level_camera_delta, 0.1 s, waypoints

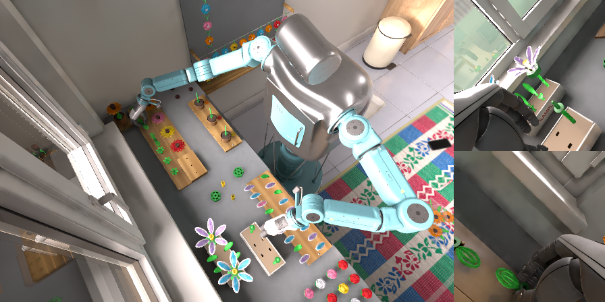R -481 1209 810, 0 100 0, -83 0 -56, 9, tips 15 33 125, 24 56 125, 7 58 126. L 130 1045 224, 0 100 0, 94 0 35, 28, tips 15 -25 124, 24 -68 126, 6 -68 125. Base. Camera 1248, -3 88 47, 100 3 0

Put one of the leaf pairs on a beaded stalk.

R501487500499500500491t500507499i499497499m500497498 L500500500500500500501t500501500i500500500m500499500 B500500500
